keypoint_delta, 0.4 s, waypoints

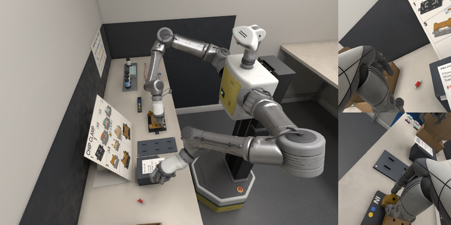R -68 835 822, 0 100 1, 8 1 -100, 14, tips 15 30 134, 18 71 135, 7 48 68, -11 46 60. L -50 748 396, -30 94 -16, 83 34 45, 34, tips 14 -16 125, 16 -86 127, 7 -47 80, -11 -43 71. Base. Camera 891, -2 67 74, 100 2 0

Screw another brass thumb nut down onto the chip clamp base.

R498501502471501484529500509t499499500i499502500m500500507r500499506 L499500501504502501497499497t500501500i500500500m500500500r500500500 B500500500
